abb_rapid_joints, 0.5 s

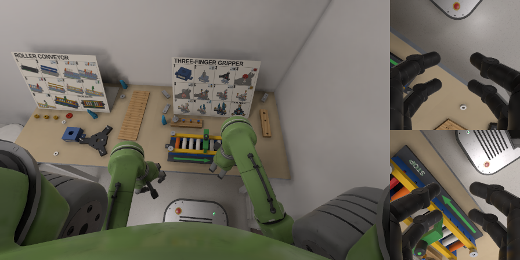R joints -28 -64 84 93 63 -151 -54, 282 -85 179, -1 0 -100, -82 57 1, 33, tips 18 -24 147, 18 25 146, -18 24 146, -18 -24 146. L joints -7 -63 47 130 61 -149 17, 210 180 151, 1 0 -100, -63 78 -1, 33, tips 18 24 147, 18 -25 147, -18 -24 147, -18 24 146. Torso joints 754. Base. Camera 90 5 802, 47 4 -88, 8 -100 0
T_ROB_R: MoveAbsJ [-28.5,-64.0,84.4,93.1,63.0,-151.0,-54.2], vmax, fine, tool0;
T_ROB_R: g_MoveTo 32.6;
T_ROB_R: Set_thumb [18.0,-23.9,147.0];
T_ROB_R: Set_index [18.4,24.6,146.2];
T_ROB_R: Set_middle [-18.4,24.2,146.1];
T_ROB_R: Set_ring [-18.4,-24.2,146.2];
T_ROB_L: MoveAbsJ [-7.1,-63.4,47.2,129.6,61.0,-148.7,17.1], vmax, fine, tool0;
T_ROB_L: g_MoveTo 32.9;
T_ROB_L: Set_thumb [18.5,24.4,146.9];
T_ROB_L: Set_index [18.4,-24.5,146.6];
T_ROB_L: Set_middle [-18.4,-24.2,146.8];
T_ROB_L: Set_ring [-18.4,24.4,146.3];
Set_torso [753.8];
Set_base [0.0,0.0,0.0];

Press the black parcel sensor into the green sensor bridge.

T_ROB_R: MoveAbsJ [-28.6,-64.2,84.2,93.6,62.9,-150.9,-54.1], vmax, fine, tool0;
T_ROB_R: g_MoveTo 32.8;
T_ROB_R: Set_index [18.4,24.6,146.3];
T_ROB_R: Set_middle [-18.4,24.5,146.2];
T_ROB_R: Set_ring [-18.4,-23.4,146.7];
T_ROB_L: MoveAbsJ [-7.2,-63.4,46.7,130.1,60.7,-148.4,16.9], vmax, fine, tool0;
T_ROB_L: g_MoveTo 32.8;
T_ROB_L: Set_index [18.4,-23.9,146.7];
T_ROB_L: Set_middle [-18.4,-24.1,146.8];
T_ROB_L: Set_ring [-18.4,24.4,146.2];
Set_base [-12.4,0.0,0.0];
